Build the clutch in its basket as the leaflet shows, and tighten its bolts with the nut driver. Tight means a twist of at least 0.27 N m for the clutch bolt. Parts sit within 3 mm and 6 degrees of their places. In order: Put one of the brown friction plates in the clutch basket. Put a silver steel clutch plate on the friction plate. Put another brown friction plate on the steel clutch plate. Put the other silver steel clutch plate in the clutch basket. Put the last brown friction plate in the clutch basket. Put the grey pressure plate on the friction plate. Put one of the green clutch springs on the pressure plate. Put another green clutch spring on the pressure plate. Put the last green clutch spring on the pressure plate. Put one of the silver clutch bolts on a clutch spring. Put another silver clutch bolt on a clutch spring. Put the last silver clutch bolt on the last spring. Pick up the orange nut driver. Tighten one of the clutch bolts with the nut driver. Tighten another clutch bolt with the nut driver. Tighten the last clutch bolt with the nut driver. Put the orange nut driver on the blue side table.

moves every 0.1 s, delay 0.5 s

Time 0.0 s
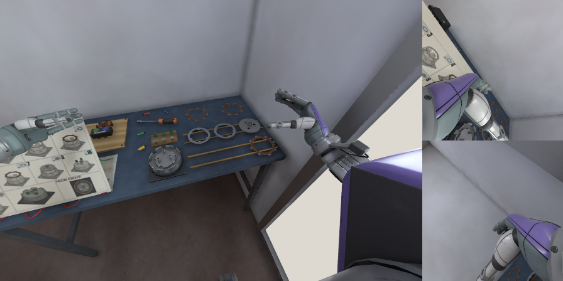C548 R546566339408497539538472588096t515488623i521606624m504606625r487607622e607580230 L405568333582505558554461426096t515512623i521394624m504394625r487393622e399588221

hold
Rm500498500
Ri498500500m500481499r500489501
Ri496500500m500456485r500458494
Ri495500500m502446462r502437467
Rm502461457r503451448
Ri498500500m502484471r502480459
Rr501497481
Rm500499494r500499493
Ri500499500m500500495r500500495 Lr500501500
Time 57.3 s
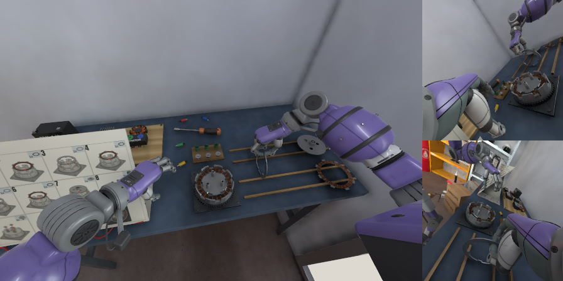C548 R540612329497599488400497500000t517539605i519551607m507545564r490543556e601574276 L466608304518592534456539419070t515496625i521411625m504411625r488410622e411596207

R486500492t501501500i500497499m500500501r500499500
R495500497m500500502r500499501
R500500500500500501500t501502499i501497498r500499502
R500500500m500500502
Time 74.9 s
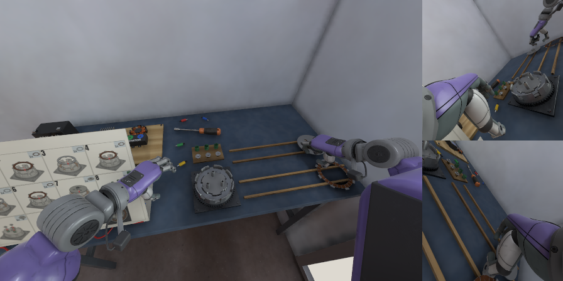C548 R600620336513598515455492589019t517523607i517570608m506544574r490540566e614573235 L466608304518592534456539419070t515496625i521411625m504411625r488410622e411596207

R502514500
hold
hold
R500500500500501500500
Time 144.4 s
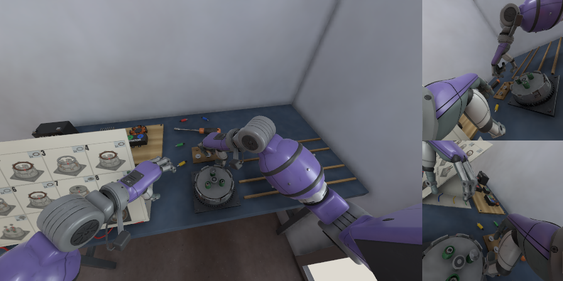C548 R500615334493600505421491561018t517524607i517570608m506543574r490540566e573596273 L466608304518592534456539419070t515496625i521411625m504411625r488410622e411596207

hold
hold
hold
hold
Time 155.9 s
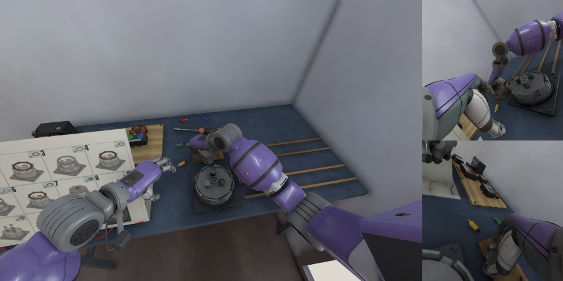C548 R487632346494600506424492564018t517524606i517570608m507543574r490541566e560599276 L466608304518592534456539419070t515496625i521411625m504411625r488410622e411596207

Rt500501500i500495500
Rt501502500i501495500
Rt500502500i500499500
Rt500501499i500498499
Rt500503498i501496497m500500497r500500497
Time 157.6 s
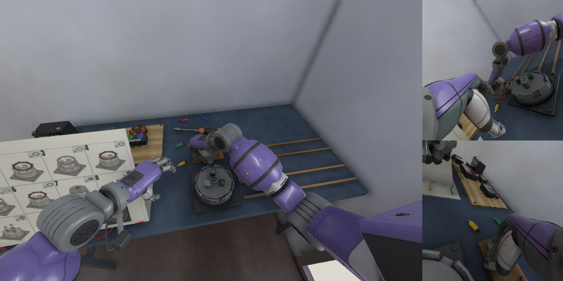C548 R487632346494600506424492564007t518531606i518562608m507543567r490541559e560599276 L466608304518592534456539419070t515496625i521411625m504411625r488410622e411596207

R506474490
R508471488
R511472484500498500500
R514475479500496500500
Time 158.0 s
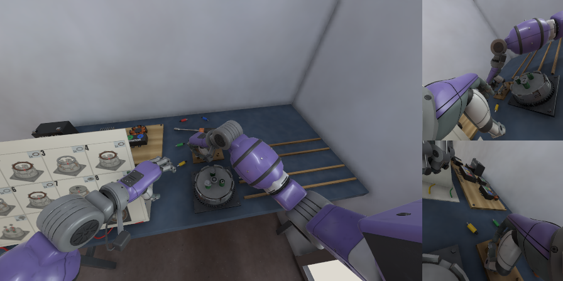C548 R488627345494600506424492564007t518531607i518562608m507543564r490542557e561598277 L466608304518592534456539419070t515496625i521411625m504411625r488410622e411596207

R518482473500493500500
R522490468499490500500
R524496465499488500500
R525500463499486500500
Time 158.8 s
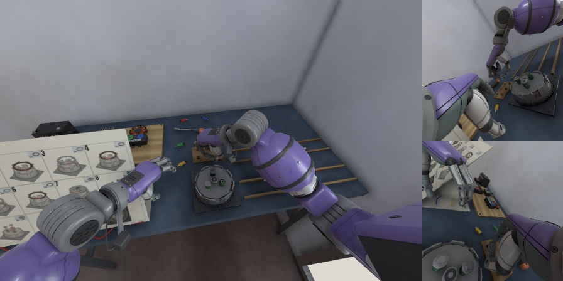C548 R499611328493600505416491553008t518531607i518562608m507544563r490543556e576596272 L466608304519592534456539419070t515496625i521411625m504411625r488410622e411596207

R506510490499496500500
R503506497
hold
hold
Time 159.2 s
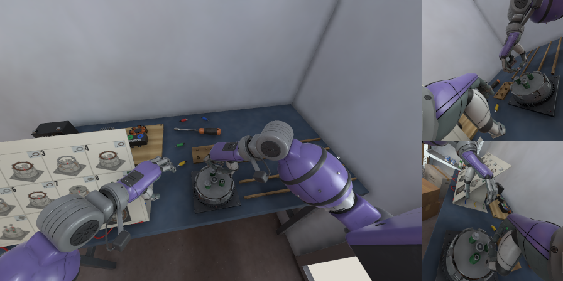C548 R509612314492600504408491538008t518531607i518562608m507544563r490543556e590592263 L466608304519592534456539419070t515496625i521411625m504411625r488410622e411596207

hold
hold
R499505500t498503498m500501500
R499509500
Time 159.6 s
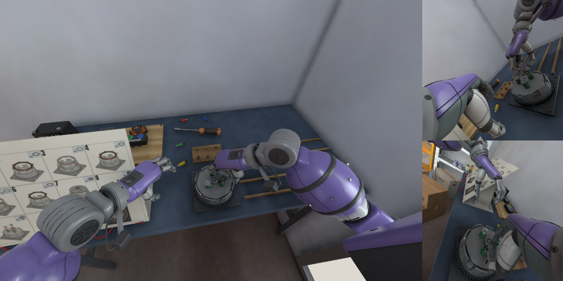C548 R511614311492600503407491535008t518531607i518562608m507544563r490543556e592592260 L466608304518592534456539419070t515496625i521411625m504411625r488410622e411596207

R499509499
R499506500
R500504500
hold
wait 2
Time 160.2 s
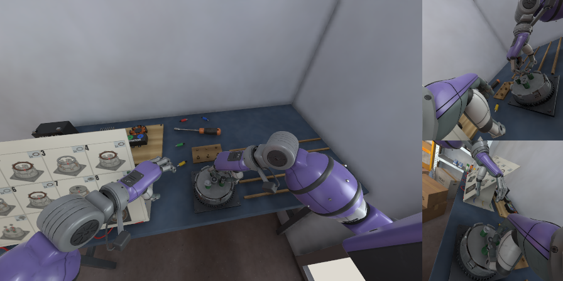C548 R510617311492600503407491535008t517531607i518562608m507545563r490543556e592592259 L466608304518592534456539419070t515496625i521411625m504411625r488410622e411596207

R500501501
R500502501
Rt500503498i501492497
hold
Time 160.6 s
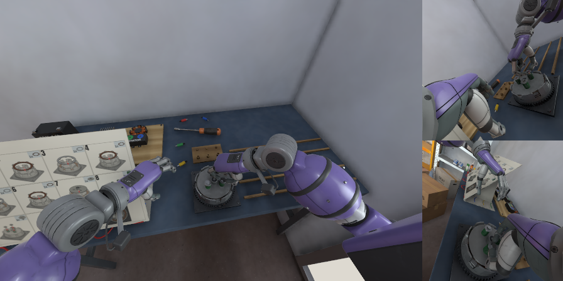C548 R510618311492600503407491535008t517531607i518562608m507545563r490543556e592593259 L466608304518592534456539419070t515496625i521411625m504411625r488410622e411596207

R501500500
hold
Ri501495497
Rt500501499i500498499
Rt500499500i500501500
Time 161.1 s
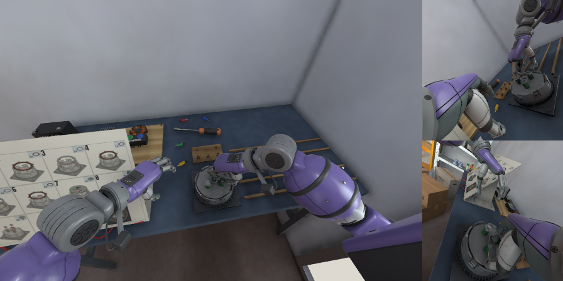C548 R510619311492600503407491535008t517531607i518562609m507545563r490543556e592593259 L466608304518592534456539419070t515496625i521411625m504411625r488410622e411596207

Rt500498500i500501500
Rt500497500i500502500
Rt500497500i500503500
Rt499495500i499506499m500499502r500499502
Rt500497500m500499505r500499505
Rm500500506r500497506
Rm500500506r500498506
Rm500500505r500499505
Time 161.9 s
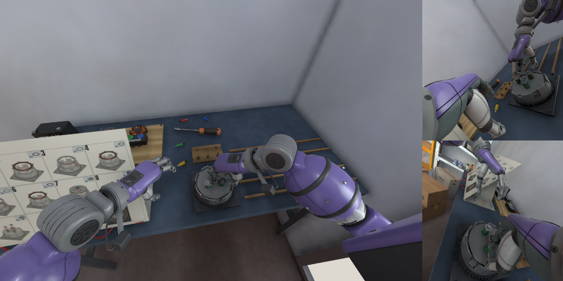C548 R510619311492600503407491535011t517528606i518564609m507545563r490543556e592593258 L466608304518592534456539419070t515496625i521411625m504411625r488410622e411596207

Ri500499500m500499504
Rm500499503
Rr500500501
hold
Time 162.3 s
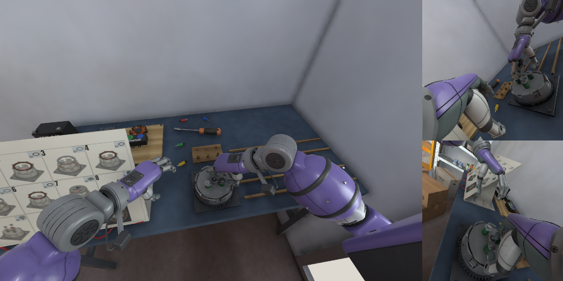C548 R510619311492600503407491535017t517525606i517569608m507545569r490540561e592593258 L466608304518592534456539419070t515496625i521411625m504411625r488410622e411596207

R500499500
R500492500
R500483500
R500476500
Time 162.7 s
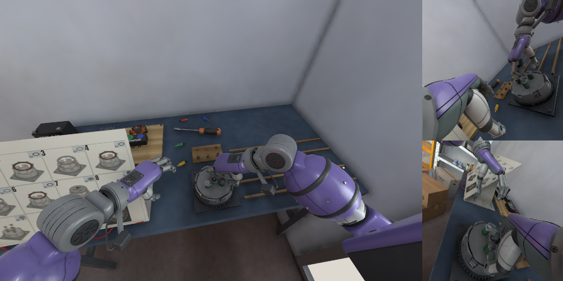C548 R510619311492600503407491535016t517525606i517568608m507543574r490540566e592593258 L466608304518592534456539419070t515496625i521411625m504411625r488410622e411596207

R500473500
R500477500
R500482500
R500490500
hold
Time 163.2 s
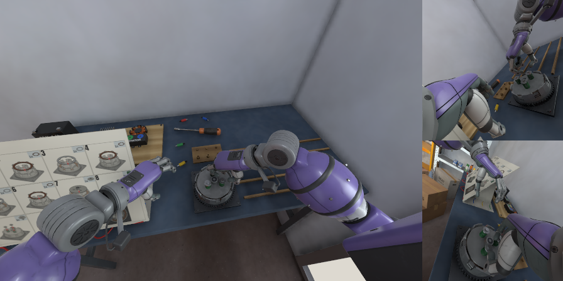C548 R510612311492600503407491535016t517525606i517568608m507543574r490540566e592592261 L466608304518592534456539419070t515496625i521411625m504411625r488410622e411596207

hold
hold
Rt500500501i500501502m500500501
Rt501495509i500509511m499501512
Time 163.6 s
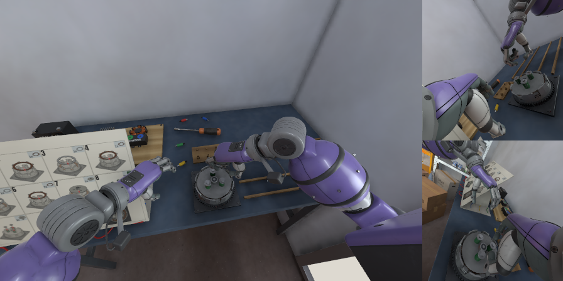C548 R510605311492600503407491535016t517525606i517568608m507543574r490540566e592590265 L466608304518592534456539419070t515496625i521411625m504411625r488410622e411596207

Rt501482517i501523517m498515535
Rt500470515i504531513m499537546
Rt500471507i506522505m501557535
Rt498482500i505509500m502546515
Rt498492498i503504499m501527501
hold
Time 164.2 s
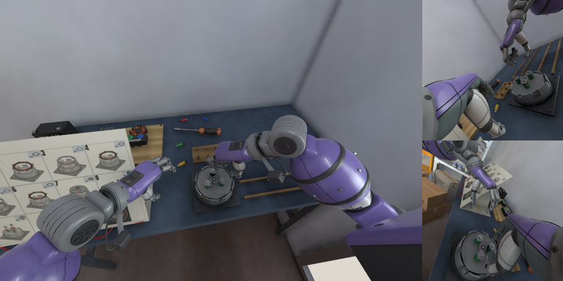C548 R510605311492600503407491535023t517522613i517575616m506543583r490540566e592590265 L466608304518592534456539419070t515496625i521411625m504411625r488410622e411596207

hold
hold
Ri500501500
hold
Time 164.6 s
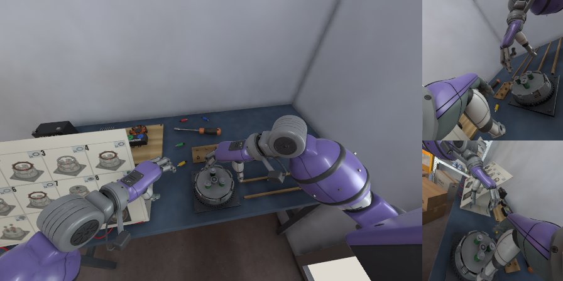C548 R510605311492600503407491535096t516490624i523603625m506601626r490540566e592590265 L466608304518592534456539419070t515496625i521411625m504411625r488410622e411596207

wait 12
R500500502500501501500t500502501i500499500m500499500
R499502512497506504500t500511501i500494500m500493500
R499505524494511508500t500517501i500489500m500488500e490508497
R498507534492515512500i501490499m500487500e486511498
R498508537491516513500t499512500i501490500m500487500e484511499
R498508538491517513500t499513500i500488500m500488500
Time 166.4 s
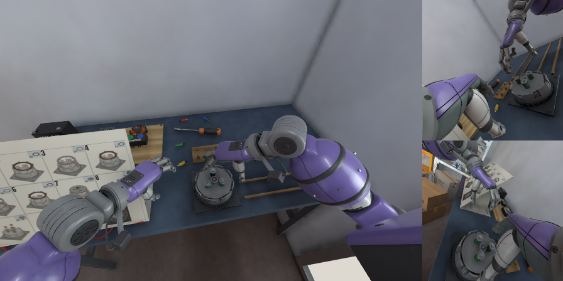C548 R510605311492600503407491535096t515488623i523604625m506606625r490540566e592590265 L466608304518592534456539419070t515496625i521411625m504411625r488410622e411596207

R498507538491518513500t500512500i500487500m500488500
R497509537491518513500t500504500i500490500m500489500
R497509537491517513500t500502500m500495500
R498508538491518513500t500499500i500499500m501500500
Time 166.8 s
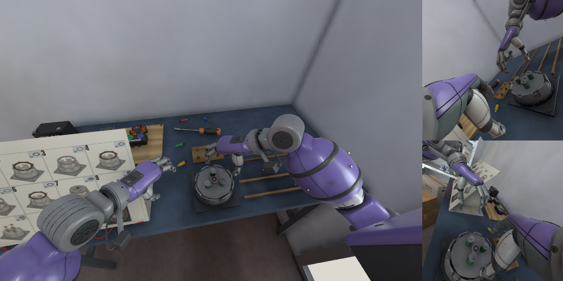C548 R509607321479598496415484550073t515504624i524591625m506593625r490540566e587594265 L466608304518592534456539419070t515496625i521411625m504411625r488410622e411596207

R498508537491518513500t501511499i499495499m500496499r500500499
R497509537491518513500t500501500i500499500m500498500r500501500
R497509537491517513500t500507500i500496500m500496500
R497508536491518513500t500497500i500502500m500500501r500500501
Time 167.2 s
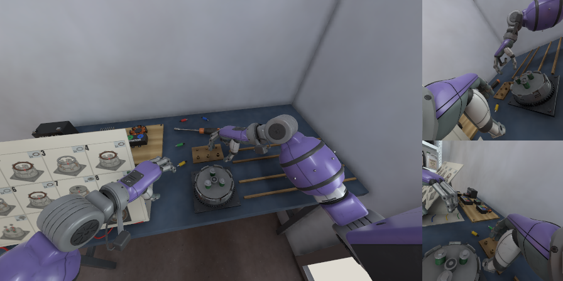C548 R507610337460591491434478572047t515515624i524577625m506578625r490540566e579597266 L466608304518592534456539419070t515496625i521411625m504411625r488410622e411596207

R497508536491518513500i500502500
R497509536492518512500m500501500
R497509537491518513500
R496509536491518513500
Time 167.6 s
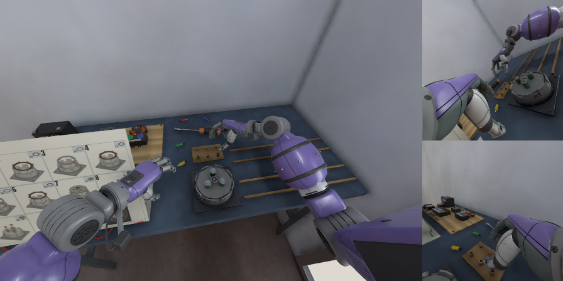C548 R505613352441580491458479588040t515520624i524574625m506575625r490540566e571599270 L466608304518592534456539419070t515496625i521411625m504411625r488410622e411596207

R496508534491517512500
R497507530492515511500e486493514
R498506525494512508500e492493512
R499503515497508505500
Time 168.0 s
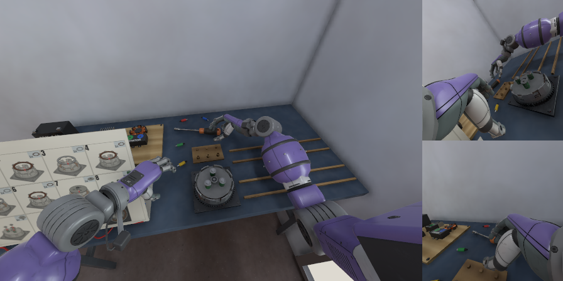C548 R504616368426567498485486598042t515518624i524576625m506575625r490540566e561599275 L466608304518592534456539419070t515496625i521411625m504411625r488410622e411596207

R499502505
hold
hold
hold
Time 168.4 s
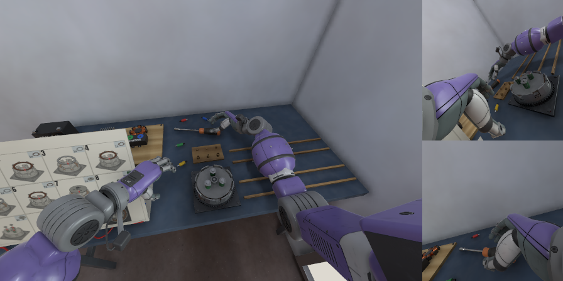C548 R502619381416553508508498600042t515518624i524576625m506575625r490540566e554597280 L466608304518592534456539419070t515496625i521411625m504411625r488410622e411596207

R505508500500500502500
R509516499501500505500
R509520499501500505500
R505518499
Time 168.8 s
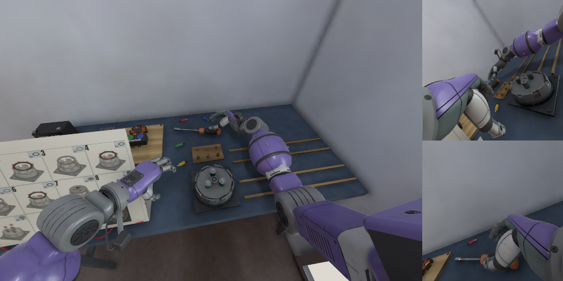C548 R502619384415551511513500599042t515518624i524576625m506575625r490540566e553597281 L466608304518592534456539419070t515496625i521411625m504411625r488410622e411596207

R501516500500500501500e501498503
R500515500e504497504
R501510500
hold
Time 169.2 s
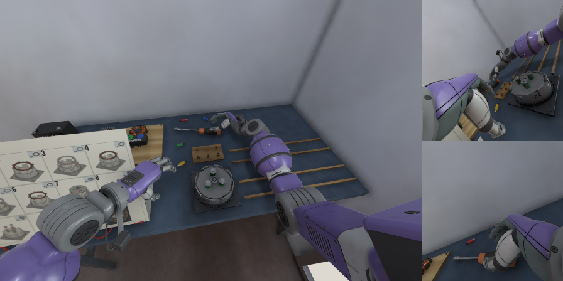C548 R504623383413547511513500599042t515518624i524576625m506575625r490540566e554597280 L466608304518592534456539419070t515496625i521411625m504411625r488410622e411596207

hold
hold
Rt500505500i500495500m500495500
Rt500511500i500489500m500489500
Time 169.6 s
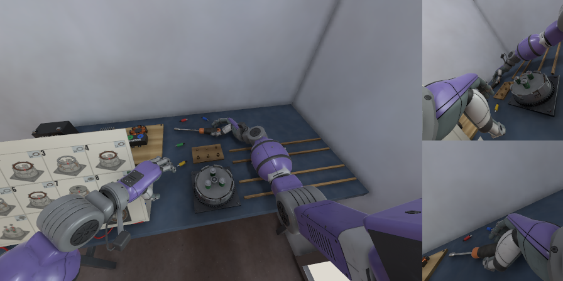C548 R505630383412546511513500599043t515518624i524576625m506575625r490540566e554596281 L466608304518592534456539419070t515496625i521411625m504411625r488410622e411596207

Rt500503500i500499500m500499500
Rt501515497i499495499m500494498r500500498
Rt503529490i498489496m499487494r500500497
Rt504538483i498482494m499481492r500500497
Rt502531486i499485495r500500497
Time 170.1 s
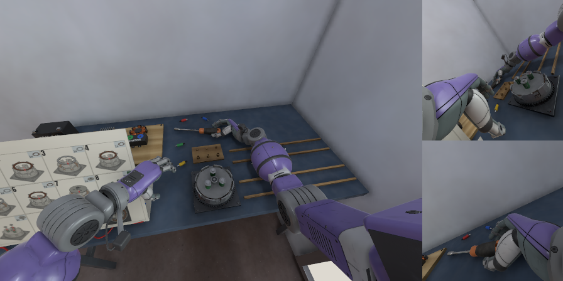C548 R505630383412546511513500599037t515521624i524573625m506573625r490540566e554596281 L466608304518592534456539419070t515496625i521411625m504411625r488410622e411596207

Rt501525491i499487497m500482494r500500497
Rt500523492r500500497
Ri498488497r500500497
Rt501525491i498489497r500501497
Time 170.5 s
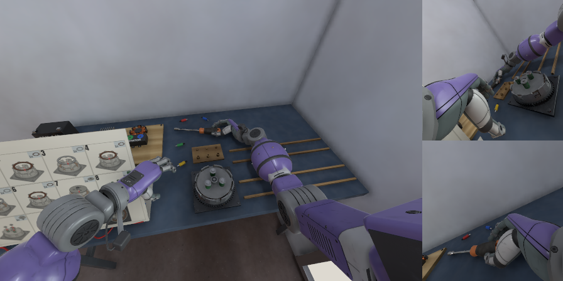C548 R505630383412546511513500599025t516529623i523567624m506571625r490540564e554596281 L466608304518592534456539419070t515496625i521411625m504411625r488410622e411596207

R499494500500500499500t501525491i499491497m499484494r500501497
R499484500500500498500
R500473501500500498500
R500468500499500497500t501526490i498490497r500501499
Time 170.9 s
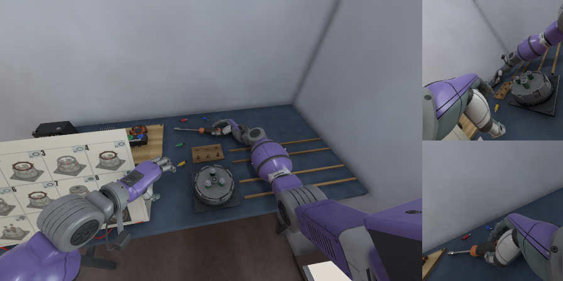C548 R505630383412546511513500599024t516528624i524566625m507570625r490540560e554596281 L466608304518592534456539419070t515496625i521411625m504411625r488410622e411596207

R499466500499500496500t501530488i498489497m499482493
R498467500499500494500t502533486i498487496m499480492r500501499
R494464501499499490500t503535484i498486495m499479491r500501499
R490459501498499484500t504537484i498484495m499476491
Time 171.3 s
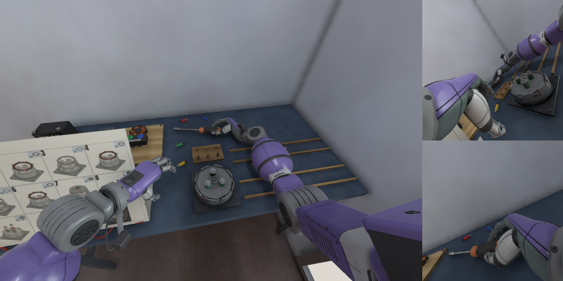C548 R504626383413547512513500599024t516528624i524565624m507570625r490541557e557596281 L466608304518592534456539419070t515496625i521411625m504411625r488410622e411596207

R488456502498500480500t504536485i498485495m499477491
R488457502497500479500t503535485i498486495
R487457502497500478500t503532487i498488496m499480492
R488461500497500478500t502528490i499490497m499482494
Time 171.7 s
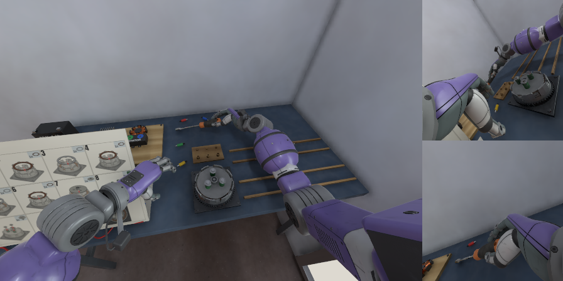C548 R504613383417554511513500599023t515529623i523564624m506570625r490542556e559595282 L466608304518592534456539419070t515496625i521411625m504411625r488410622e411596207

R490467496500496480500t502526491i499491497m499484494
R493471492503488483500t502524492i499492498m499483494
R496478488505482485500t502522493i498494498m499485495
R497481486506479487500t502521493m499484494
